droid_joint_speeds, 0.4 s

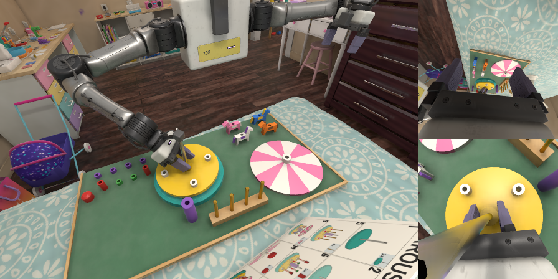R joints 84 70 -104 106 105 -34 148, 520 -313 87, 36 56 -74, 83 -56 -2, 35. L joints 87 70 -66 118 108 -98 -36, 418 321 290, 1 -24 -97, 100 4 0, 94. Torso joints 169. Base. Camera 926 -345 542, -70 20 -68, 36 93 -9

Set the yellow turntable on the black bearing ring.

[0.01, 0.01, 0.00, 0.01, 0.00, -0.01, 0.01, 0.47, 0.00, 0.00, 0.00, 0.01, 0.00, 0.00, 0.00, 0.00, 0.000, 0.000, 0.000, 0.000]
